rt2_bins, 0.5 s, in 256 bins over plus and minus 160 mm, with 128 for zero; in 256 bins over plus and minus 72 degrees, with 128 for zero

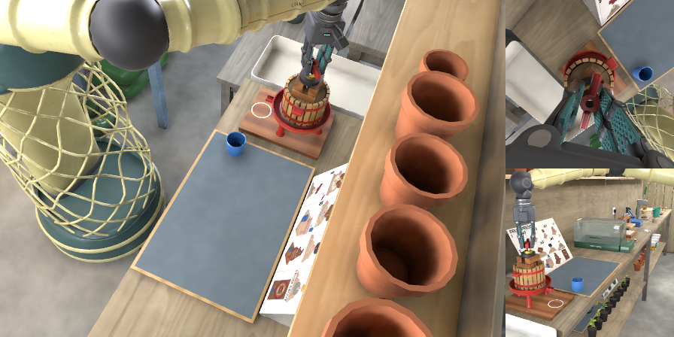R 736 312 268, -1 0 -100, -76 -65 1, 27. Base. Camera 962 -488 1010, -22 49 -84, 86 51 8

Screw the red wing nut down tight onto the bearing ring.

0 127 128 127 127 127 39 255 128 128 128
